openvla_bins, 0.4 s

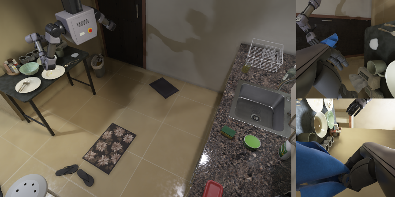R -876 -955 2258, -66 7 75, -62 51 -60, 0, tips 19 43 122, 21 58 128, 5 51 128, -11 47 121, -28 48 110. L -1132 -606 2027, -44 0 90, -81 43 -40, 60, tips 15 -9 124, 24 -84 125, 5 -84 125, -14 -85 122, -36 -85 110. Base. Camera 1392, 0 -69 -73

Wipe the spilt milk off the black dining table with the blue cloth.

128 128 128 128 128 128 0 128 128 128 128 128 128 128 128 128 128 128 128 128 128 128 128 128 128 128 128 128 161 128 128 128 128 128 128 128 128 128 128 128 128 128 128 128 140 147 138
